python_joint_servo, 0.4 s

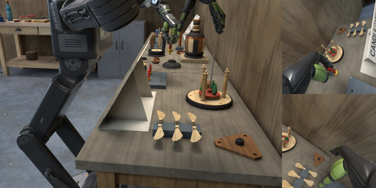R joints 98 54 -66 120 -104 98 -119, 448 -203 375, 0 0 -100, 100 0 0, 96, tips 15 -12 123, 21 106 124, 4 106 125, -13 107 122, -28 104 102. L joints 74 91 -66 130 98 -58 -1, 363 284 254, -1 -3 -100, -76 64 -2, 7, tips 15 -35 124, 24 -56 126, 6 -58 125, -10 -40 63, -21 -39 57. Torso joints 452. Base. Camera 362 -1007 464, -11 93 -36, 99 12 1
right.servo_j([1.716, 0.937, -1.156, 2.087, -1.823, 1.713, -2.071])
right.gripper.move(0.096)
right.move_thumb(0.015, -0.012, 0.123)
right.move_index(0.021, 0.106, 0.124)
right.move_middle(0.004, 0.106, 0.125)
right.move_ring(-0.013, 0.107, 0.122)
right.move_little(-0.028, 0.104, 0.102)
left.servo_j([1.296, 1.587, -1.155, 2.265, 1.704, -1.016, -0.016])
left.gripper.move(0.007)
left.move_thumb(0.015, -0.035, 0.124)
left.move_index(0.024, -0.056, 0.126)
left.move_middle(0.006, -0.058, 0.125)
left.move_ring(-0.010, -0.040, 0.063)
left.move_little(-0.021, -0.039, 0.057)
torso.move(0.452)
base.move(0.000, 0.000, 0.000)

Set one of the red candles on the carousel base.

right.servo_j([1.715, 0.940, -1.155, 2.091, -1.823, 1.712, -2.069])
left.servo_j([1.397, 1.233, -1.200, 2.189, 1.378, -1.143, 0.493])
left.gripper.move(0.000)
left.move_thumb(0.016, -0.039, 0.123)
left.move_index(0.023, -0.052, 0.125)
left.move_middle(0.006, -0.056, 0.124)
left.move_ring(-0.010, -0.041, 0.064)
